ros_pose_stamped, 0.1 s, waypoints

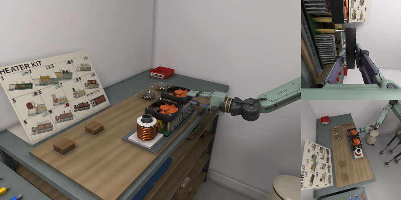R 800 -122 116, 100 3 -6, 6 0 100, 25. Base. Camera 455 725 514, 50 -75 -42, -82 -57 4
pose: {position: {x: 0.7999, y: -0.1218, z: 0.1162}, orientation: {x: 0.506, y: 0.525, z: 0.492, w: 0.476}}
gripper: {position: 0.0246}
base: {forward: 0.0000, left: 0.0000, turn_left: 0.000}

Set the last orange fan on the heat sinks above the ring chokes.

pose: {position: {x: 0.7988, y: -0.1220, z: 0.0998}, orientation: {x: 0.507, y: 0.525, z: 0.491, w: 0.476}}
gripper: {position: 0.0157}
base: {forward: -0.0006, left: 0.0000, turn_left: 0.000}
